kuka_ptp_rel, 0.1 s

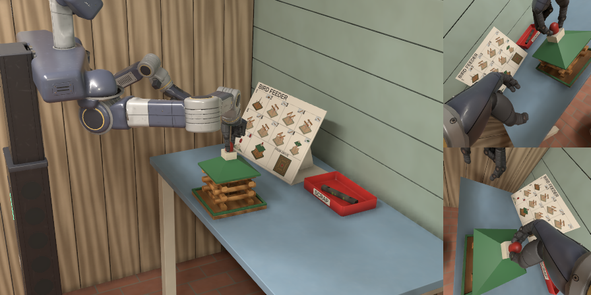R joints 40 96 -100 90 101 -43 -8, 532 -81 214, 0 0 -100, 59 81 0, 18, tips 15 30 124, 24 62 125, 7 64 126, -9 41 57, -21 40 52. L joints 56 58 -71 119 50 -87 27, 457 163 226, 0 0 -100, -94 35 0, 60, tips 15 -9 124, 24 -84 126, 6 -85 126, -10 -40 66, -21 -39 59. Torso joints 600. Base. Camera -254 -1771 1021, 38 84 -40, 91 -41 1

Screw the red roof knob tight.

R: PTP_REL {A1 -1.01, A2 2.81, A3 -2.38, A4 2.31, A5 -6.72, A6 1.19, A7 14.50}
R: GRIP(3.6)
